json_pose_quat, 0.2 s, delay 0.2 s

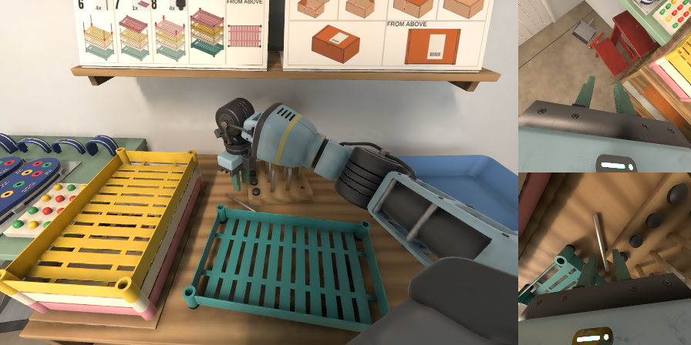R 644 -201 84, -1 0 -100, 47 -88 0, 28. L 368 494 231, 61 5 -79, 8 -100 0, 35. Base. Head -27 40. Camera 208 -38 513, 68 -35 -64, -45 -89 0
{"right": {"position": [0.644, -0.201, 0.084], "rotation": [0.001, 0.971, 0.240, -0.006], "gripper": 0.028}, "left": {"position": [0.368, 0.494, 0.231], "rotation": [0.012, -0.946, -0.038, -0.320], "gripper": 0.035}, "base": [0.000, 0.000, 0.000], "head": [-0.471, 0.699]}

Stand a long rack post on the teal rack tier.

{"right": {"position": [0.667, -0.181, 0.065], "rotation": [0.016, 0.972, 0.229, -0.055]}, "left": {"position": [0.368, 0.493, 0.231], "rotation": [0.012, -0.946, -0.038, -0.321]}, "head": [-0.469, 0.701]}
